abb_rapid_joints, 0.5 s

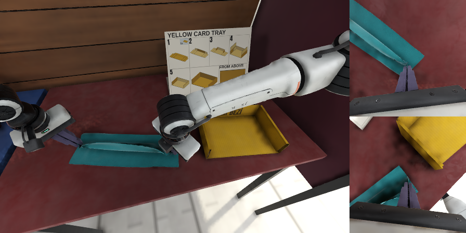R joints 97 12 -107 113 -103 76 -30, 387 -2 47, 24 0 -97, -70 -69 -17, 2. L joints 106 78 -118 121 76 -67 -91, 419 354 45, 23 -1 -97, -66 73 -17, 2. Torso joints 328. Base. Head 0 49. Camera 148 0 494, 66 0 -75, 0 -100 0
T_ROB_R: MoveAbsJ [97.4,12.0,-107.2,113.1,-103.3,75.9,-30.0], vmax, fine, tool0;
T_ROB_R: g_MoveTo 2.0;
T_ROB_L: MoveAbsJ [105.6,78.0,-118.4,121.3,76.4,-67.1,-90.9], vmax, fine, tool0;
T_ROB_L: g_MoveTo 2.0;
Set_torso [327.7];
Set_base [0.0,0.0,0.0];
Set_head [-0.1,48.7];

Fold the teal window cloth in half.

T_ROB_R: MoveAbsJ [95.6,10.3,-109.9,117.3,-109.1,76.1,-22.6], vmax, fine, tool0;
T_ROB_R: g_MoveTo 0.0;
T_ROB_L: MoveAbsJ [102.9,81.9,-120.1,126.2,69.3,-64.2,-87.3], vmax, fine, tool0;
T_ROB_L: g_MoveTo 1.5;
Set_head [-0.1,48.6];
